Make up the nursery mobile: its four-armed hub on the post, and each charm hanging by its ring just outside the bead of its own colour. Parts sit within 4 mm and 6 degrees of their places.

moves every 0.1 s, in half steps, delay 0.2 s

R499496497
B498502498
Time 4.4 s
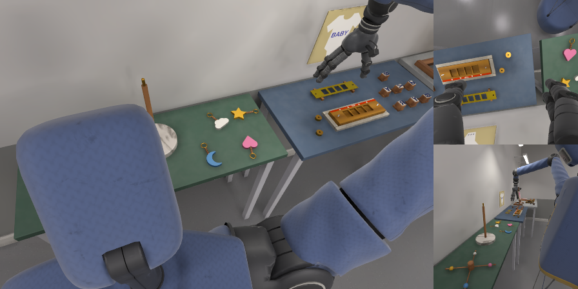C554 R627648444500600499401500488152t500408677i515590678m485590678e631537334

B493509493
B486518485
R493490492 B479527478
B472534472
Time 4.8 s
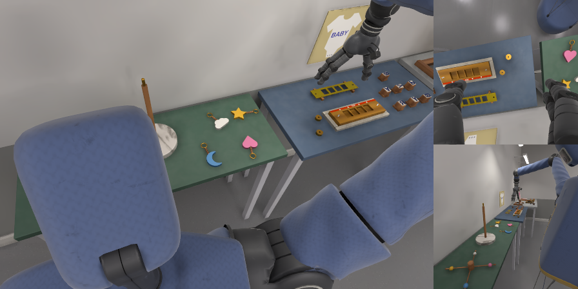C554 R628649440500600499401499489152t500408677i515590678m485590678e630536331

B467541467
B464546463
B462550460
B460552458
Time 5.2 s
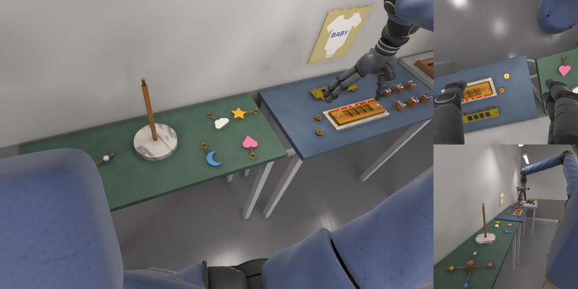C554 R629648410500600499400500498152t500408677i515590678m485590678e623536305

B460551458
B462549459
B464547462
B468542466
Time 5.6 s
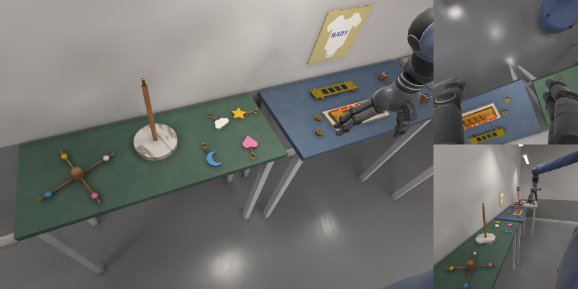C554 R627648371500600499401500511152t500408677i515590678m485590678e608536268

B473535471
B478527478
B485518485
B492509492
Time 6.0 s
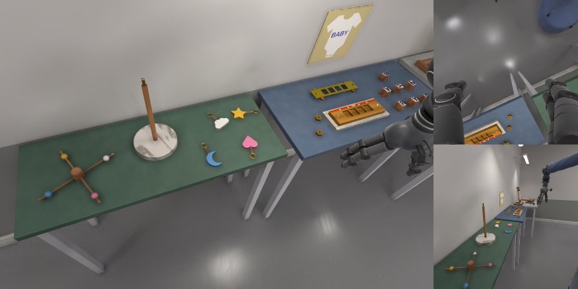C554 R623648342500600499402500520152t500408677i515590678m485590678e593537240

hold
hold
hold
hold
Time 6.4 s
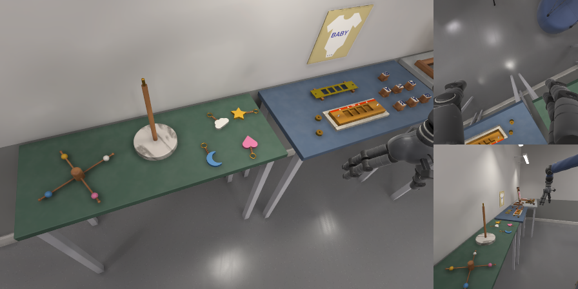C554 R622649336499600499403500522152t500408677i515590678m485590678e588537232

hold
hold
hold
R496498498t500501500i500499500m500499500
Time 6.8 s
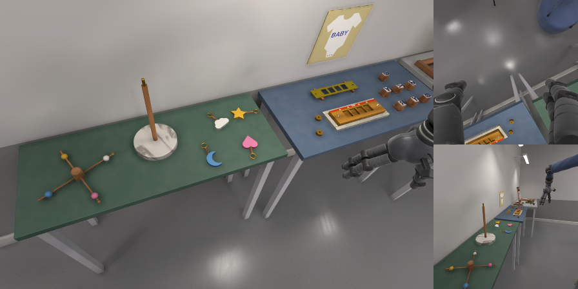C554 R622648335500600499403500522152t500408677i515590678m485590678e588536231

R481500493505496503500t500509500i500491500m500491500
R463502484512492508500t500512500i500488500m500488500
R441508475521486515500t500511499i500489499m500489499
R420516471530480520500t500508499i500490499m500490499
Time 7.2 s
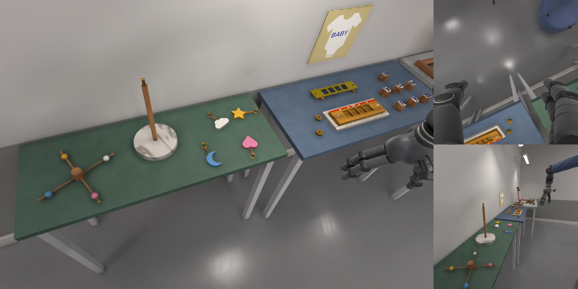C554 R619649335498600502402498520147t500414677i515584679m485584679e589537229

R410520475534476521500t500507500i500489500m500489500
R407520485534476521500t500506500i500488500m500488500
R405520493532476521500t500506500i500488500m500488500
R406522500531476518500t500507500i500488500m500488500
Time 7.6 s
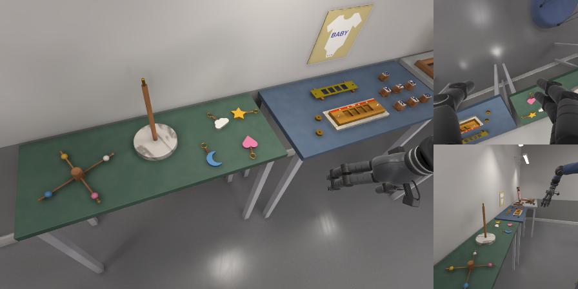C554 R602652331483596522402482503122t500426677i515570678m485570678e601552204

R407520503531476518500t500508500i500488500m500488500
R404518508532476516500t500509500i500488500m500488500
R402520513534476512500t500509500i500488500m500488500e533638470
R396522520533476510500t500509500i500488500m500488500e521600475
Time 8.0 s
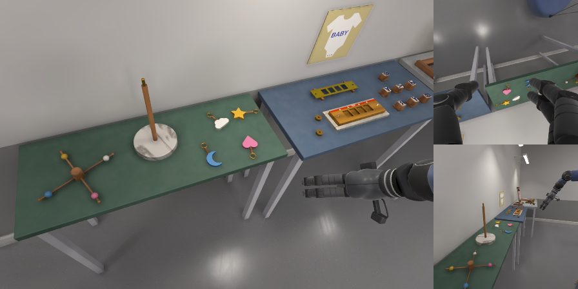C554 R581657332466585539406472480098t500434677i515555678m485555678e612579188

R388522527534476508500t500509500i500488500m500488500e517594493
R394518528530478506500t500509500i500495500m500495500e517594506
R421514523521484504500t500510500i500495500m500495500
R446508518514490503500t500512500i500496500m500496500
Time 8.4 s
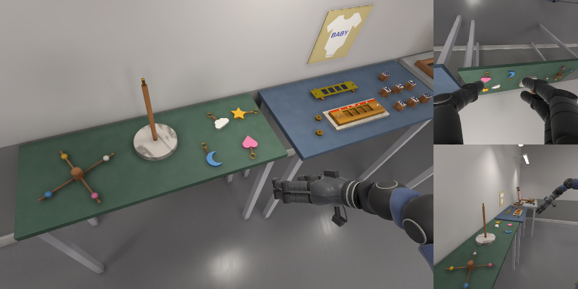C554 R558662337453572552413475457073t500445677i515541678m485541678e617601183

R457506514511492501500t500512500e504518509
R454504515511492501500t500503499i500496499m500496499e500484509
R454504515512494499500t500502500i500499500m500499500e496460509
R455506518510494498500t500504500i500497500m500497500e496454516
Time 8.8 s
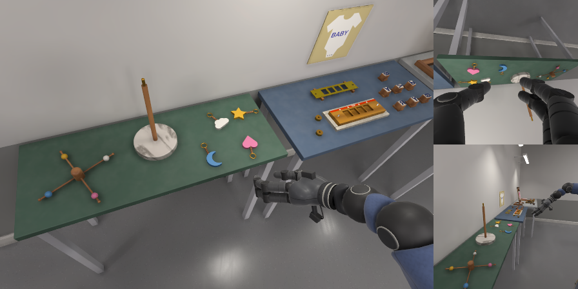C554 R546664341448565555418479447055t500459677i515537678m485537678e619613186

R453506519510492498500t500512498i500493499m500493499e495444524
R448508519511492496500t500503500i500501500m500501500e491434531
R449506517513492497500e488436532
R448504514513492497500i500504501m500504501e484432537
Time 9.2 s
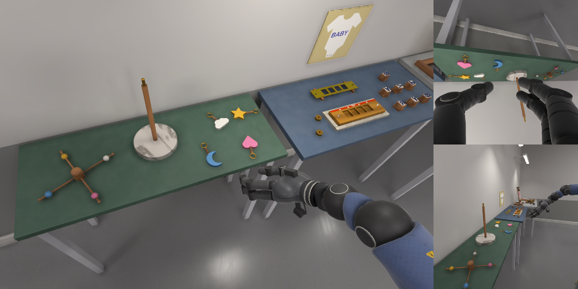C554 R536666344446562556420484442044t500466676i515532677m485532677e618598191

R440508517511490496500e479420556
R430508523512490495500e478426572
R423510524513488493500e484452577
R417510523512488490500e483464583
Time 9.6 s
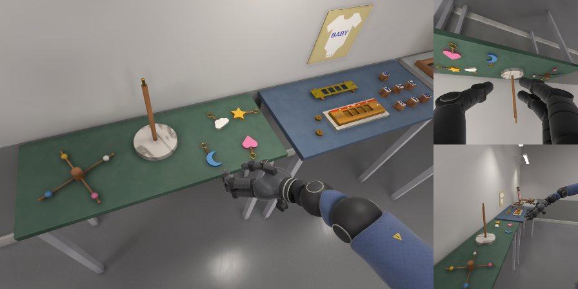C554 R524668349444560558424491435050t500463676i515536678m485536678e613579202

R411510525512488490500e477460596
R403510528511486487500e466454608
R394512530510486485500e452448623
R385514530509484482500e440450633
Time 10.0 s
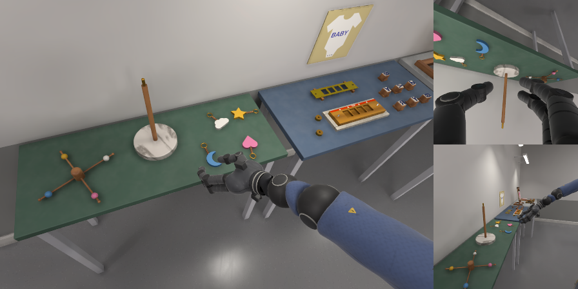C554 R506670354443559557430502428050t500463676i515536678m485536678e608567222

R381512528505484480500e453482626
R384512527504484479500e468518618
R385512525503484477500e467532620
R379512522499484475500e454534629
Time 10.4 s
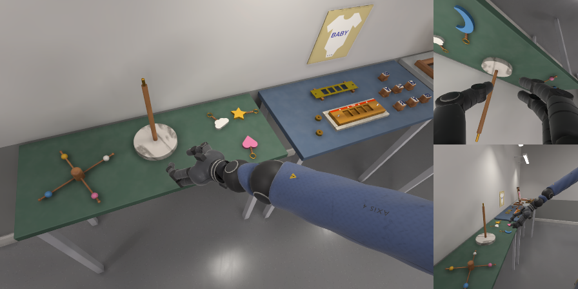C554 R482674361445565553440515421050t500463676i515536678m485536678e596556251

R376512521496484473500e439534635
R378510520493484474500e429536634
R407506512495488479500e443530601
R445502504497492487500e464522558
